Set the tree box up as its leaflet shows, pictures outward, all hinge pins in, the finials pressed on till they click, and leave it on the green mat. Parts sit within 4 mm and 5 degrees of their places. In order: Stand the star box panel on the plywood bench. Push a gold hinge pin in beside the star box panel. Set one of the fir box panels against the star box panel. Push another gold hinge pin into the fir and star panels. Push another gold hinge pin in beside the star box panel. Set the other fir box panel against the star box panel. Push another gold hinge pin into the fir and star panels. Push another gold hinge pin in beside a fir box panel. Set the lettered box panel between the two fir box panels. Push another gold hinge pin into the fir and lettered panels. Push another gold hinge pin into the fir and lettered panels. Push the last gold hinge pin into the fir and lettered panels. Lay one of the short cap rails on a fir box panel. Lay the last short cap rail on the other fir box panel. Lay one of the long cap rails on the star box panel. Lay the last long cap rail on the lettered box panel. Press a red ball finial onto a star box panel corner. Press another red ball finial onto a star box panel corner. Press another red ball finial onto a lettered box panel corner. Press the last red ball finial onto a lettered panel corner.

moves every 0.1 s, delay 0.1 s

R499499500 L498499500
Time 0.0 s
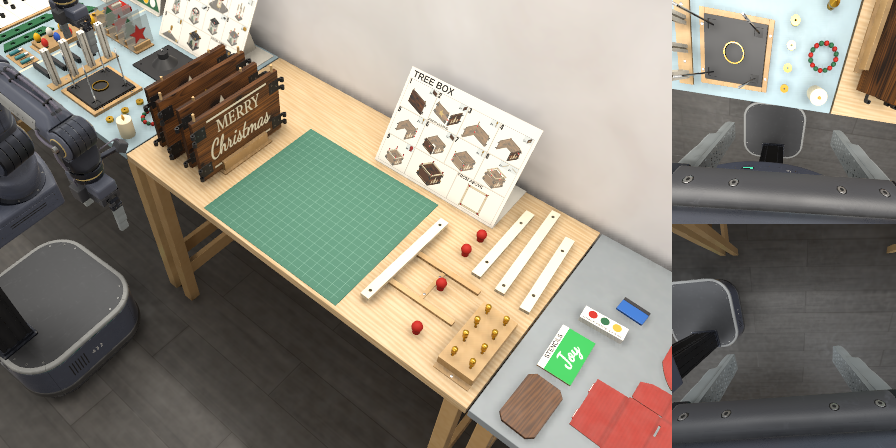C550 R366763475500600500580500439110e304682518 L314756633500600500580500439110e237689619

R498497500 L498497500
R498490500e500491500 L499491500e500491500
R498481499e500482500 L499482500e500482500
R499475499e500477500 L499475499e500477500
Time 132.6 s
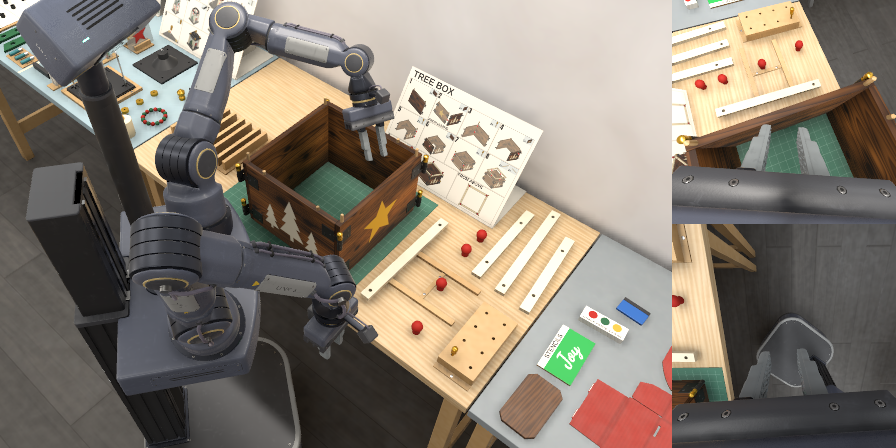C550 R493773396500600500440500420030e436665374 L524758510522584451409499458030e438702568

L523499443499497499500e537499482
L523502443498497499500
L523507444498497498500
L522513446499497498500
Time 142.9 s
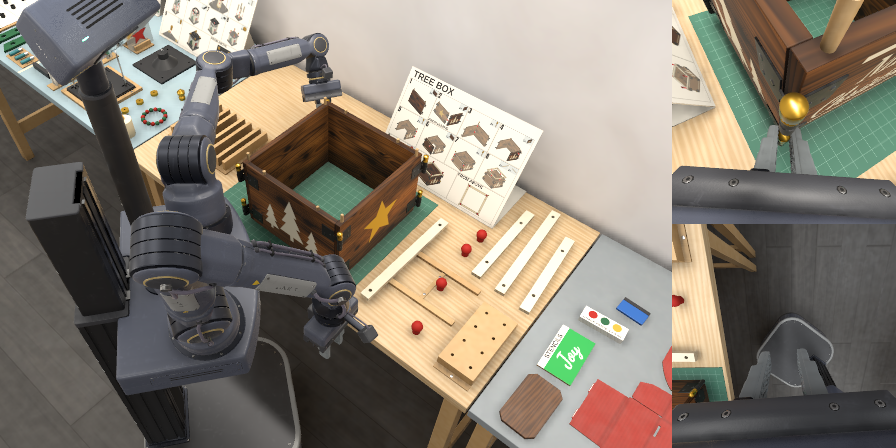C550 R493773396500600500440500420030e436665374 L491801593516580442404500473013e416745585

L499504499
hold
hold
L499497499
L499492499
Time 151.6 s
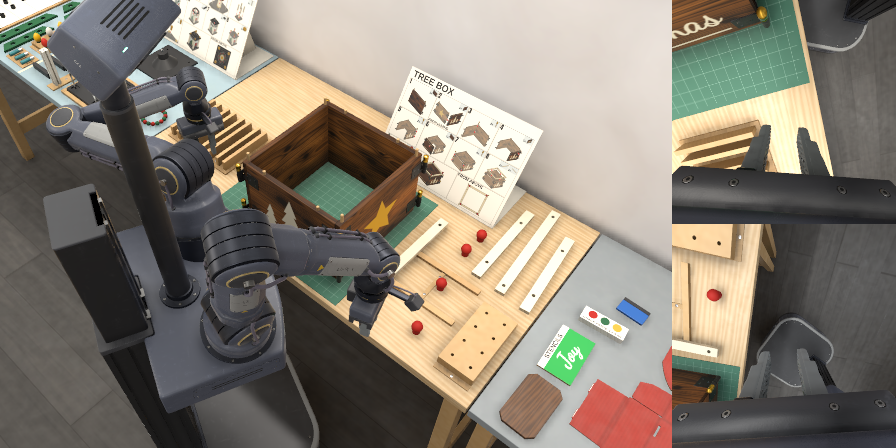C550 R514773410500600500460500408030e465665376 L407791553500600500413500451030e334749531

B523476579
B523476580
B522477579
B521479574
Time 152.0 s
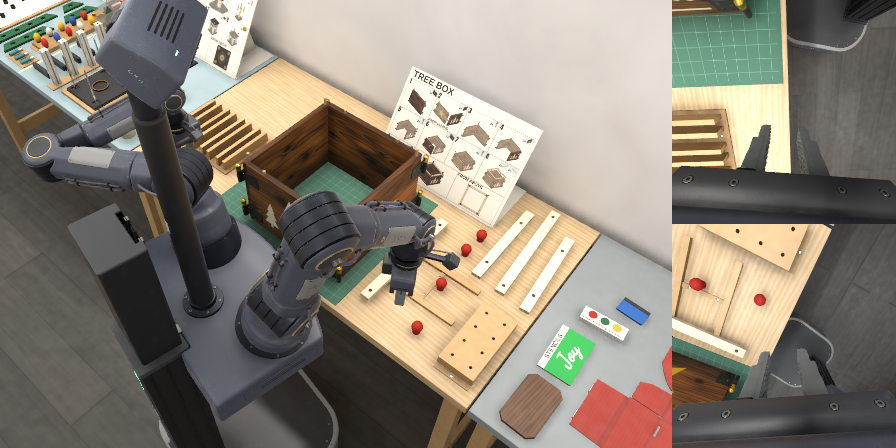C550 R532773430500600500483500402030e492665384 L394791543500600500427500432030e329749504

B519481566
B517482560
B514484552
B511487541
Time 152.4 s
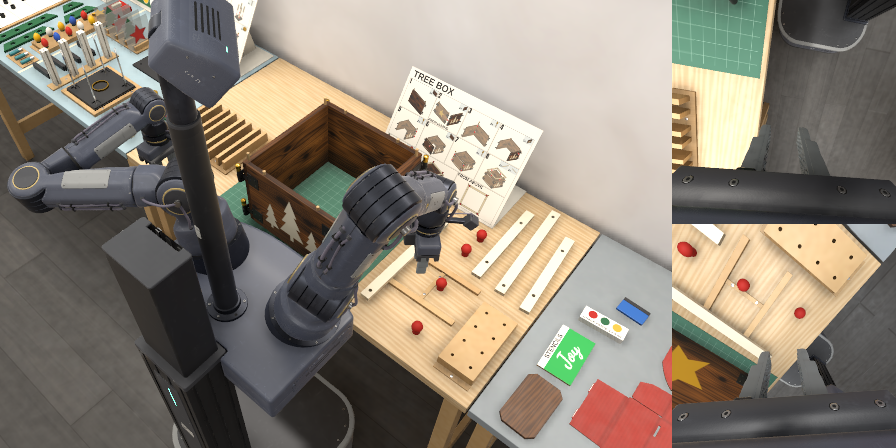C550 R543773449500600500503500400030e513665397 L385791533500600500442500418030e329749481

B508491530
B505495519
hold
hold
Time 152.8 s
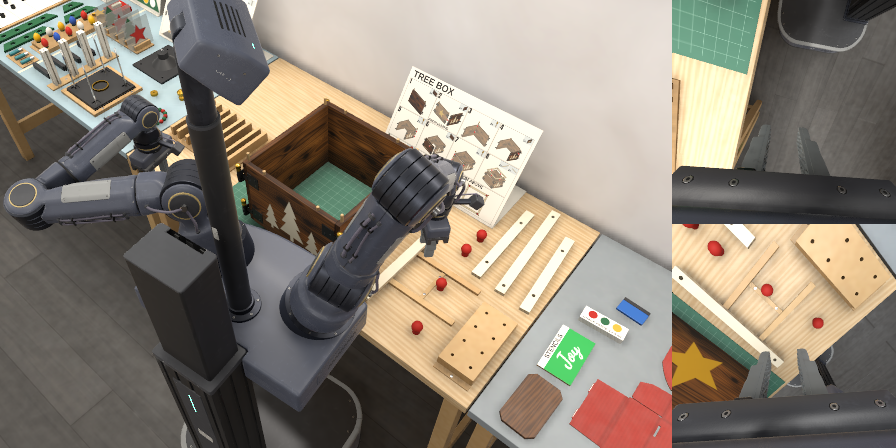C550 R547773459500600500513500401030e522665404 L382791527500600500450500413030e330749471

hold
hold
hold
R510505506500497500500
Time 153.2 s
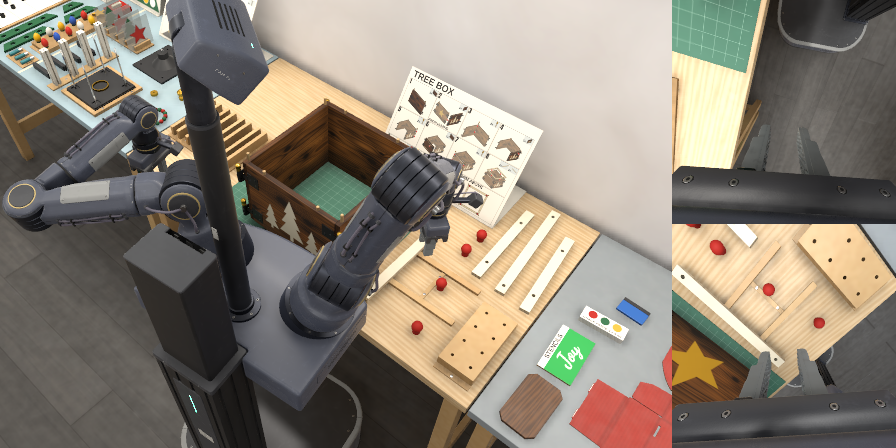C550 R547773459500600500513500401030e522665404 L381791527500600500450500413030e330749470

R521510514500493500503
R533516522500489500500
R541520527500486500500
R546523530500484500500
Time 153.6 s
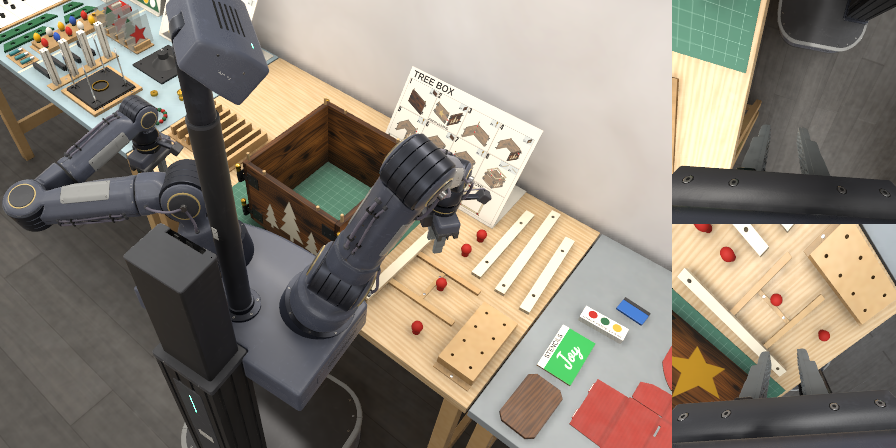C550 R557778466500600500525500403030e530666420 L381791527500600500450500413030e330749470

R547522530500484500500
R547522531501484499500
R546523531501484499503
R548523532501484500500
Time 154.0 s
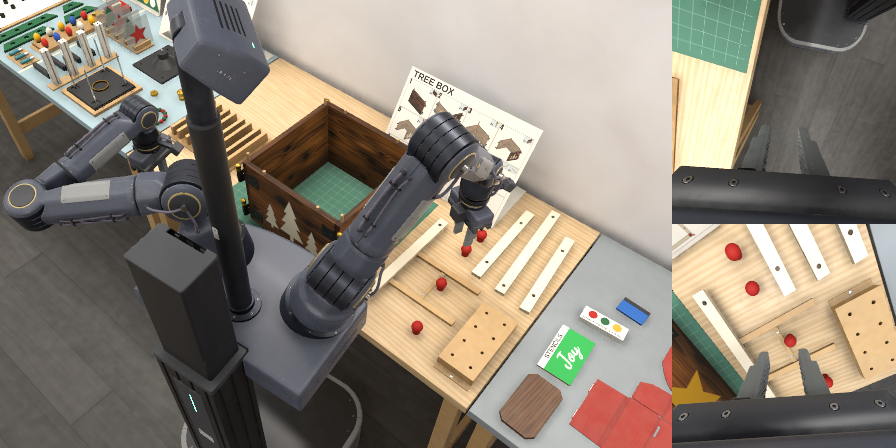C550 R577788479500600500547500412036e544676438 L381791527500600500450500413030e330749470

R548523532500484500500
R547523531500484499500
R545524530501484499500
R538529525501487499500
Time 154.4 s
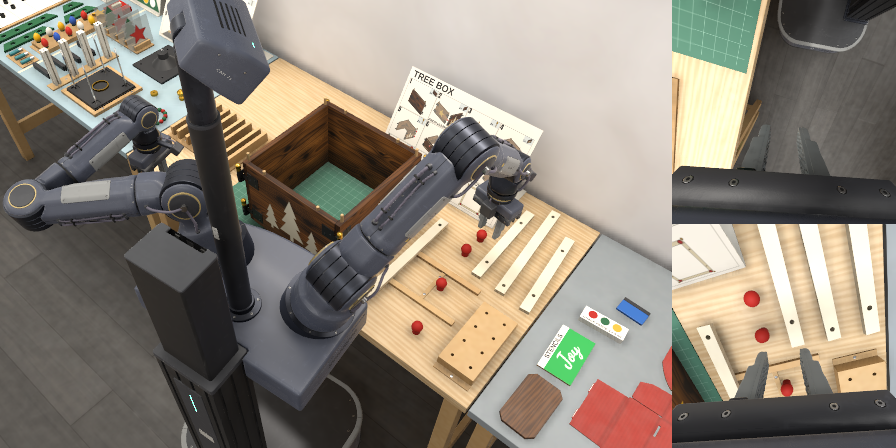C550 R597798493499600499566500425036e557692450 L381791527500600500450500413030e330749470

R529533519501490499500
R515529510500494499500
R506522503
R501511500
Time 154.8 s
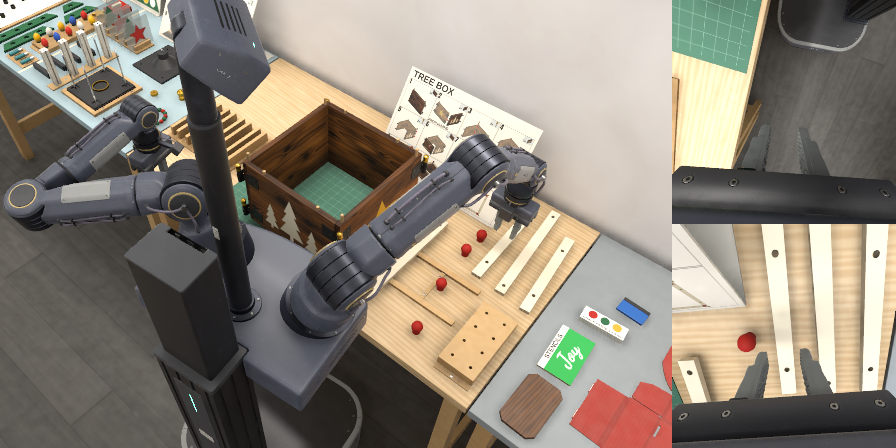C550 R607810499500600499575500434036e563704455 L382791527500600500450500413030e330749470

hold
hold
hold
hold
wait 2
